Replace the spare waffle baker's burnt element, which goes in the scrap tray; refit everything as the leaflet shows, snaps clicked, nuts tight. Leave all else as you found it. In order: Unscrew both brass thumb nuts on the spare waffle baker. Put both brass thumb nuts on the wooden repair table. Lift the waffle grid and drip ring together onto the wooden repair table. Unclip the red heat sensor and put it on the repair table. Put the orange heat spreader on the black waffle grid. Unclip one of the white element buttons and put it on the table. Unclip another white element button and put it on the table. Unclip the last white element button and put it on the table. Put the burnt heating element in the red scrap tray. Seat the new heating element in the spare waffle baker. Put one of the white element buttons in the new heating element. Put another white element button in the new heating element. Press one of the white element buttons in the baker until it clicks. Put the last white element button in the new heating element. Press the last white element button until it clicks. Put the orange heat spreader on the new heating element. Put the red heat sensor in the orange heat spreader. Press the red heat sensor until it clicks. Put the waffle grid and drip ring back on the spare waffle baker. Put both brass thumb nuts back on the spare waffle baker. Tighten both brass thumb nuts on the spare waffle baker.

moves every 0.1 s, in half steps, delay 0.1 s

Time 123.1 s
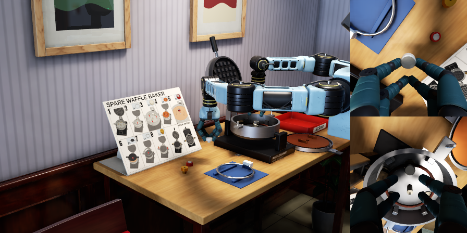C516 R592626701500600500597500475035t518474631i519525631m481526632r481475631e668574714 L535646653501600500401501514018t519516630i519482630m481495630r481505630e556583580

L501594499501526501500
L503568500501516501500i501521491m500519489r500481489e504522513
L506548500i501521491
R503498500 L506528500i501521491
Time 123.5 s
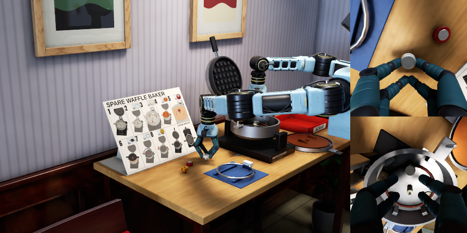C516 R592627701500600500597500475035t518474631i519525631m481526632r481475631e668574714 L534661653501600500404501528018t519516630i519482630m481495630r481505630e557588582

Lt500490496i502518492m500516491r500484491
L503504500t500495499i502511496m500510495r500490495
Lt500496499i502509497m500508496r500492496
Li502509497
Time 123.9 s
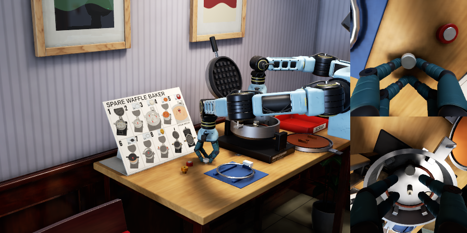C516 R592626701500600500597500475035t518474631i519525631m481526632r481475631e668574714 L535663653500600500404500529019t519517630i519482630m481494630r481505630e557588582

Lt500494499i502510497m500509496r500491496
Lt500492498i502512496m500512495r500489495
Lt500491497i502514494m500514493r500486493
R503500500 Lt500489496i502517493m500516492r500484492
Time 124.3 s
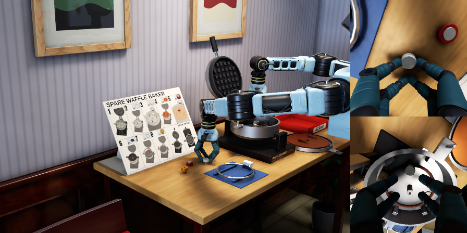C516 R592626701500600500597500475035t518474631i519525631m481526632r481475631e668574714 L535663653500600500404500529019t519517631i519482630m481494630r481506630e557588582

R504500501 Lt500488495i502519492m500517490r500482490
Lt500487495i502521491m500519489r500480489
Li502521491
Lt500492497i502514494m500513493r500487493
Lt500496499i502509497m500508496r500492496
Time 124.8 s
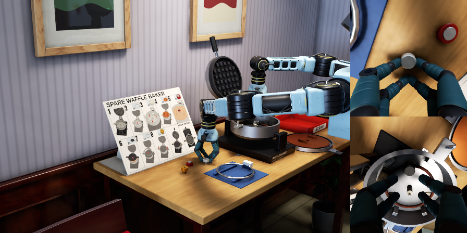C516 R592627701500600500597500475035t518474631i519525631m481526632r481475631e668574714 L535663653500600500404500529018t519517630i519482630m481494630r481505630e557588582

Li502509497
Li502509497
R503510497t500503499i500496499m500495499r500503499 Lt499493498i502511496m500510495r500490495
R503528492t500506498i500491497m500490497r500509498 Lt499492497i502513495m500513494r500487494
R503544489t500502500i500496499m500496499r500503500 Lt500490496i502515494m500515492r500485492
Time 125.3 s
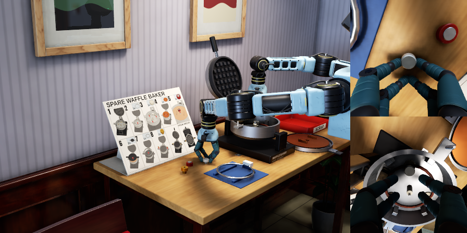C516 R592627701500600500597500475033t518475631i519524631m481524631r481476631e668575714 L535663653500600500404500529019t518517631i519482630m481494630r481506630e557588582

R501554490t500499501i500501501m500501501r500499501 Lt500492498i502513496m500512494r500487494
R501552493m500504501 Lt500496499i503509497m500508496r500492496
R501546496 Li503509497
R503534500i500502500m500502500 Lt500494498i503511496m500510495r500490495
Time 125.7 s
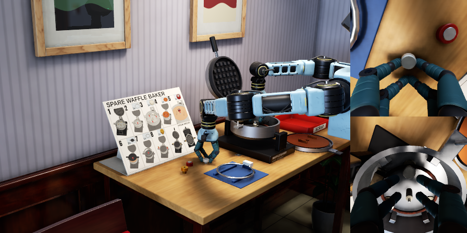C516 R592635700500600500597500475031t518476631i519523631m481523631r481477631e668578714 L535663653500600500404500529019t518517631i519482630m481494630r481506630e557588582

R506522506 Lt500492498i502513496m500513494r500487494
R506510509 Lt500490496i502515494m500515492r500485492
Lt500489496i502517493m500517491r500483491
R504500504 Lt500491497i502515494m500514492r500486492
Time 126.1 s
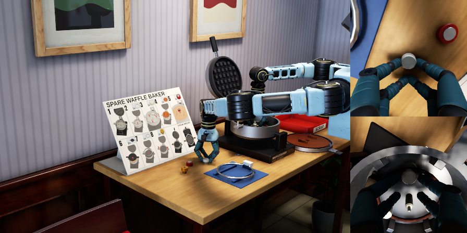C516 R592638700500600500597500475032t518476631i519524631m481524631r481476631e668579714 L535663653500600500404500529018t518517630i519482630m481494630r481505630e557588582

Lt500496499i502509497m500508496r500492496
Li502509497
Li502509497
Rt501500500 Li502508497
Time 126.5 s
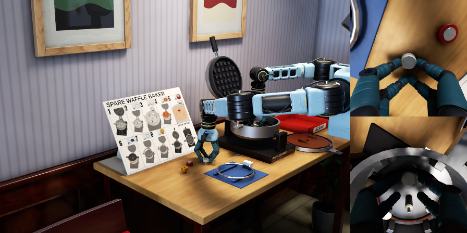C516 R592638700500600500597500475032t518476631i519524631m481524631r481476631e668579714 L535663653500600500404500529019t518518631i519482630m481494630r481506630e557588582

R503500503499502499500t501506500i500495500m500495500r500505500 Li502508497
Li502508497
Rm500495500r500505500 Li502509497
R501502501t500506500i500495500m500495500r500505500 Li502509497
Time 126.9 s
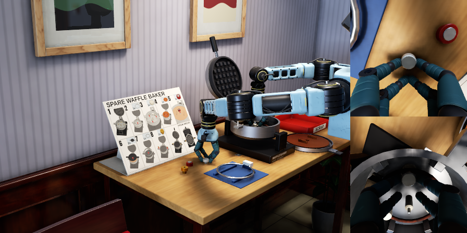C516 R592639701500600500597500474024t519481631i519521631m481520631r481480631e668580714 L535663653500600500404500529019t518517631i519482630m481494630r481506630e557588582

Rt500501500i500501500m500495500r500505500 Li502509497
Rm500495500r500505500 Li502509497
Rt500499499m500495500r500505500 Li502509497
R504502501m500495500r500505500 Li502509497
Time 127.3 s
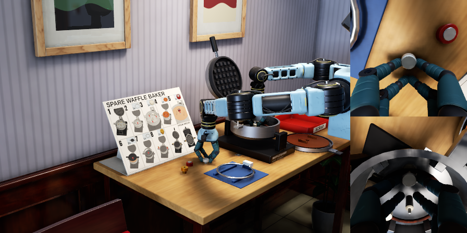C516 R592639701501600500597499474023t518482631i519521631m481515631r481486631e668580714 L535663653500600500404500529019t518518631i519482630m481494630r481506630e557588582

Rm500495500r500505500 Li502509497
Rm500495500r500505500 Li502509497
Rm500495500r500505500 Li502509497
Rm500495500r500505500 Li502509497
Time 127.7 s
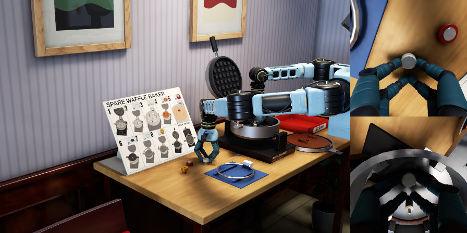C516 R592639701501600500597499474023t518481631i519521631m481509631r481491631e668580714 L535663653500600500404500529019t518518631i519482630m481494630r481506630e557588582

Rt500499500m500495500r500505500 Li502509497
Rt500512496i500481493m500482490r500518490 Li502509497
Rt500525488i500463480m500467475r500534474 Li502508497
R503498500t500533480i500453466m500458459r500542458 Li502508497
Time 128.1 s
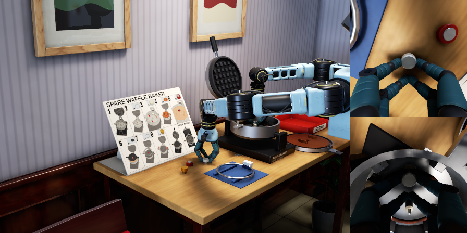C516 R592639701501600500597499474019t518483630i519518630m481505630r481495631e668580714 L535663653500600500404500529019t518517631i519482630m481494630r481506630e557588582

R503494500t500529483i500458471m500462465r500538465 Lt500494498i502510497m500509496r500491496
R503492500t500530481i500456466m500460461r500540460 Lt500492497i502512496m500511494r500488494
R503488500t500530482 Lt500491497i502514495m500514493r500486493
R503484500 Lt500490497i502517494m500516492r500484492
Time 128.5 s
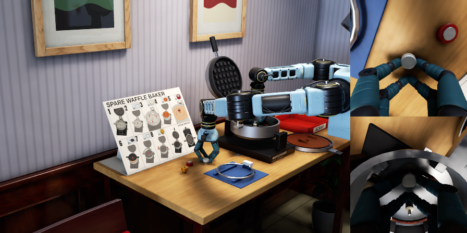C516 R592639701501600499597499474017t518485629i519518630m481505630r481496630e668580714 L535663653500600500404500529019t518517630i519482630m481494630r481506630e557588582

R504486499t500527485i500457470m500462465r500538465 Lt500495499i502510497m500509496r500491496
R503486500t500522489i500463477m500467473r500533473 Lt500496499i502508497m500508496r500492496
R503482500t500517493i500471485m500474482r500527481 Li502508498m500508497
R503480500t500512496i500477490m500480487r500521487 Li502508497
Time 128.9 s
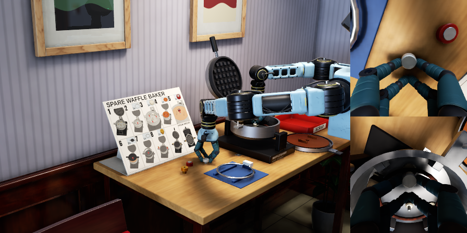C516 R592636701500600500597499474017t518484629i519518630m481505630r481495630e668579714 L535663653500600500404500529019t518518631i519482630m481494630r481506630e557588582

R503480500 Li502508497
Li502508497
Li502508497
Li502508498
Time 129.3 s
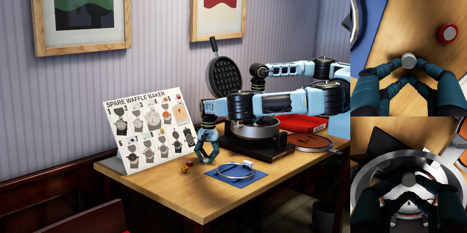C516 R592634701500600500597499474018t518483630i519518630m481506630r481495630e668578714 L535663653500600500404500529019t518518631i519482630m481494630r481506630e557588582

Li502508498
Li502508498
Li502508497
R503486500501498501500t500511496i500482493m500482490r500517490 Lt500497499i501504499m500504498r500496498
R504464501501496501500t500509497i500485494m500485492r500514492 Lt500501500i500500499m500500499r500499500
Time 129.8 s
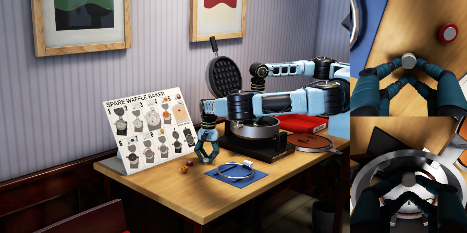C516 R592634701501600500597499474018t518483630i519518630m481506630r481495630e668578714 L535663653500600500404500529019t518517631i519482630m481494630r481506630e557588582

R515442519501492501500t500508497i500487495m500487493r500512493 Lt500502500i500498500m500498500r500502500
R532430547500486500500t500507498i500488496m500489494r500511494 Lt500504500i500496500m500496500r500504500
R550440577500482500500t500506498i500489496m500490495r500510494 Lt500510500i500490500m500485500r500516500
R564466599500480500500i500490496m500491495r500510495 Li500489501m500483500r500517500
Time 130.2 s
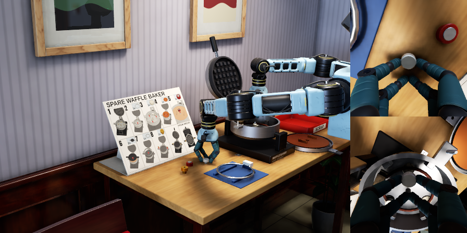C516 R594626705500600500598500479019t518483630i519518630m481506630r481495630e672574716 L535663653500600500404500529025t518520631i519479630m481491630r481508630e557588582

R571498609500478500500t500507498i500488496m500489494r500512494 L503486500t500504500i500494501
R573528611500478500500t501506498i500489496m500490495r500510495 L503466500i500501501m500492500r500508500
R567558602500478500500t501508497i500487495m500488494r500512494 L503440500500506500500
R559584588500478500500t500509497i500485495m500486493r500514493e551532520 L504414501500516500500
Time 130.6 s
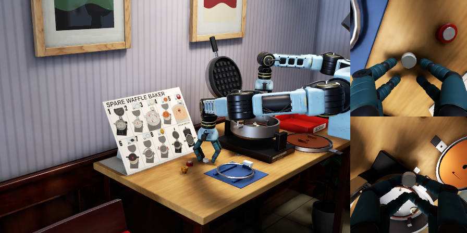C516 R605626721500600500599500490020t519483630i519518630m481506630r481494630e683575722 L535661653500600500404500529038t518527631i519472631m481476631r481524631e556587581

R546606570501478501500t500510496i500483493m500484491r500516491 L510394504500530500500t501499500
R536622551503478500500t500512496i500481492m500483490r500518490 L517374511500540500500
R527630536503478500500t500513495i500479491m500481489r500520489 L531368520500548500500
R518630521503480500500r500519489 L546368533500552500500
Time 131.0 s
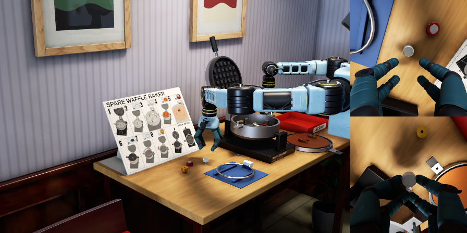C516 R611642732500600500600500502019t519483630i519518630m481505629r481495630e688582724 L536645654500600500410500543035t519526631i519475631m481475631r481525631e556580580

R511614511501482501500 L565378549500554500500
R507590504501486501500 L582396560499554499500
R504564501 L597418573499554499500
R501546499 L610442580499552499500
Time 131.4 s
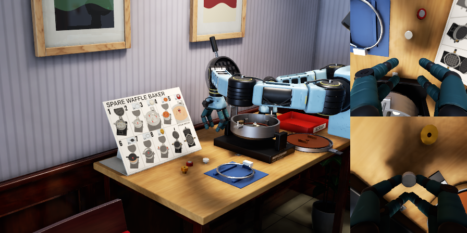C516 R613659734500600500599500511019t519483630i519518630m481505629r481495630e688588723 L545627662500600500425500566035t519525631i519475631m481475631r481525631e557574587

R501530499 L615462586500552500500
Rt500508498i500486495m500488494r500513494 L620478587500552500500
Rt500504499i500492498m500493497r500507497 L620492587500552500500
L618504589501552499500
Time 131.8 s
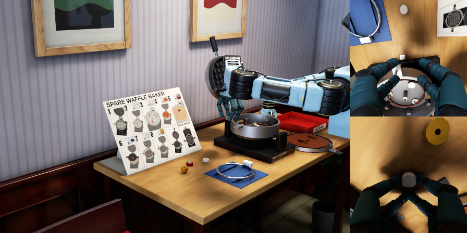C516 R613663735500600500599500512019t519483630i519518630m481506630r481495630e687590722 L562621675500600500446500584035t519525631i519475631m481475631r481525631e561572600

Rt500506498i500490497m500491496r500510495 L605518579501548499500
Rt500508497i500487495m500488494r500512493 L582532560501540499500
Rt500509497i500485495m500486493r500514493 L553534537503528500500
Rt500511496i500483493m500484491r500516491 L528526517503516500500
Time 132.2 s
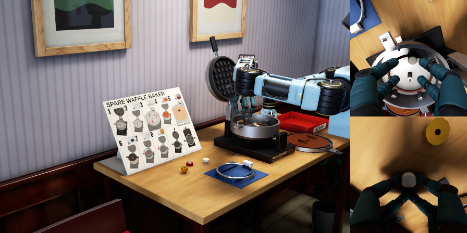C516 R613663735499600500599501512019t519483630i519518630m481506630r481495630e687590722 L578624687500600499469501595035t519525631i519475631m481475631r481525631e567573612

Rt500512496i500481492m500482490r500518490
Rt500513495i500480492m500481489r500519489
hold
L500500500500500500500
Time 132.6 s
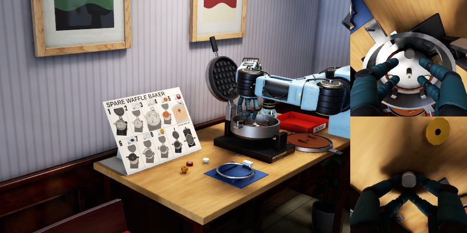C516 R613664735499600501599501512018t519483630i519518630m481505630r481495630e687590722 L580626688500600500474500596035t519525631i519475631m481475631r481525631e568574612

hold
hold
hold
L504518499t500498500i500504500m500503500r500497500
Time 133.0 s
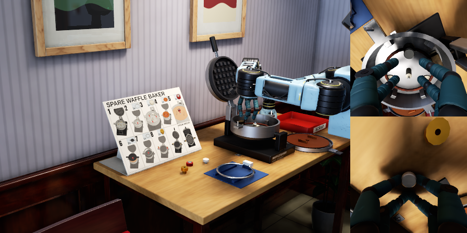C516 R613664735499600501599501512018t519483630i519518630m481505630r481495630e687590722 L580626688500600500474500596035t519525631i519475631m481475631r481525631e568574613

L507536501t500493499i500511498m500510498r500490498
L507552501t500497499i500505499m500504499r500496499
L507554501t500501500i500498500m500499500r500502500
L506550500m500495501r500505501
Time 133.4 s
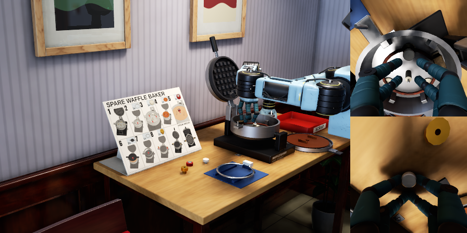C516 R613664735499600500599501512018t519483630i519518630m481505630r481495630e687590722 L581633689500600500474500596025t519522630i519481630m481480630r481520630e568577613

L503540497
L497528497m500498501r500502501
L492516494
hold
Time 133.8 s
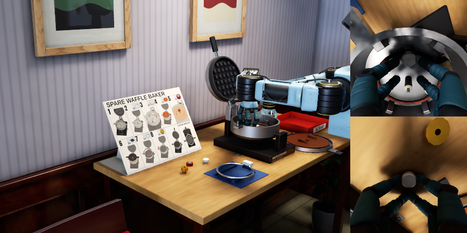C516 R613664735499600501599501512018t519483630i519518630m481505630r481495630e687590722 L581638689500600500474500596032t519524631i519476631m481476631r481524631e568579613

hold
L497500497t500500501
hold
L499498499499500501500
